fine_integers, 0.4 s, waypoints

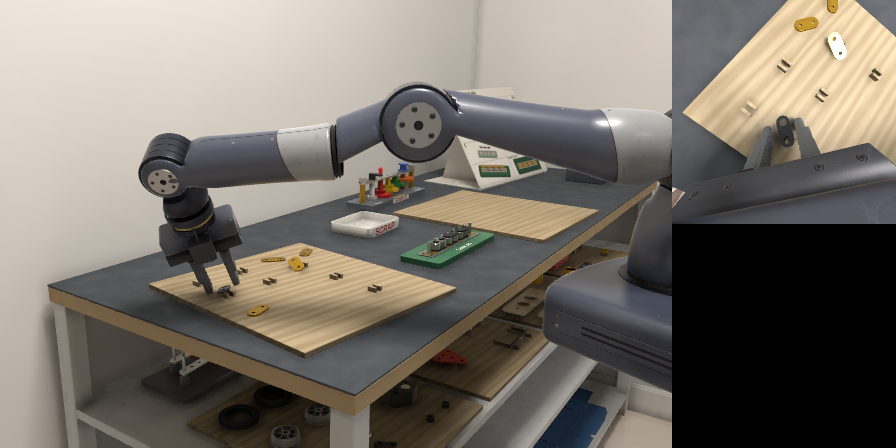R 547 450 30, 22 -41 -88, -44 -85 29, 32. Base. Camera -371 875 381, 79 -56 -25, -57 -82 1
54730,44985,3035,26757,-5614,4431,3190,0,0,0

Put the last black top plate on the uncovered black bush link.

54865,44809,2736,26743,-5610,4432,13,2,0,-4
